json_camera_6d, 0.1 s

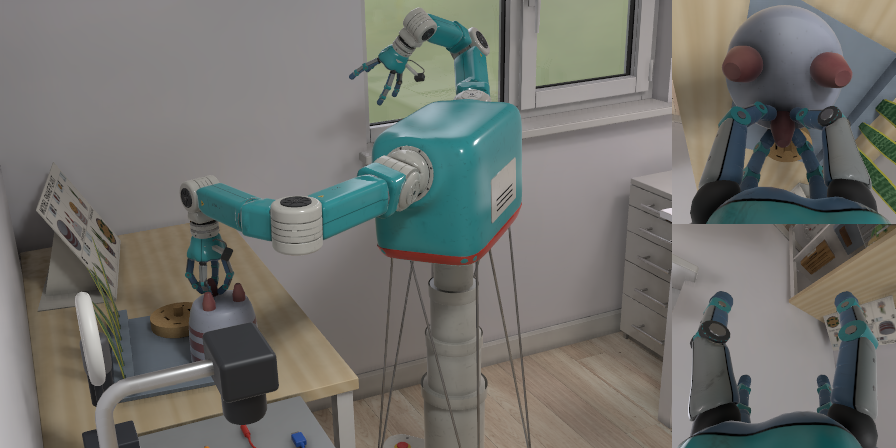R 105 -384 2371, -54 64 55, -82 -25 -52, 126, tips 0 -73 123, 72 0 123, 0 72 123, -72 0 123. L -267 138 1841, 4 94 35, -14 35 -93, 25, tips 0 18 122, 20 0 123, 0 -21 122, -19 0 122. Base. Camera 920, -5 -93 -35
{"right": {"position": [0.105, -0.384, 2.371], "rotation": [0.198, 0.726, -0.659, -0.819, -0.246, -0.518], "gripper": 0.126, "thumb": [0.000, -0.073, 0.123], "index": [0.072, 0.000, 0.123], "middle": [0.000, 0.072, 0.123], "ring": [-0.072, 0.000, 0.123]}, "left": {"position": [-0.267, 0.138, 1.841], "rotation": [0.989, 0.008, -0.145, -0.139, 0.349, -0.927], "gripper": 0.025, "thumb": [0.000, 0.018, 0.122], "index": [0.020, 0.000, 0.123], "middle": [0.000, -0.021, 0.122], "ring": [-0.019, 0.000, 0.122]}, "base": [0.000, 0.000, 0.000]}

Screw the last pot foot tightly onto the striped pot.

{"right": {"position": [0.105, -0.384, 2.371], "rotation": [0.198, 0.726, -0.659, -0.819, -0.247, -0.518], "gripper": 0.126, "thumb": [0.000, -0.073, 0.123], "index": [0.072, 0.000, 0.123], "middle": [0.000, 0.072, 0.123], "ring": [-0.072, 0.000, 0.123]}, "left": {"position": [-0.268, 0.139, 1.841], "rotation": [0.989, 0.010, -0.146, -0.140, 0.348, -0.927], "gripper": 0.035, "thumb": [0.000, 0.024, 0.123], "index": [0.023, 0.000, 0.123], "middle": [0.000, -0.024, 0.122], "ring": [-0.024, 0.000, 0.122]}, "base": [0.000, 0.000, 0.000]}
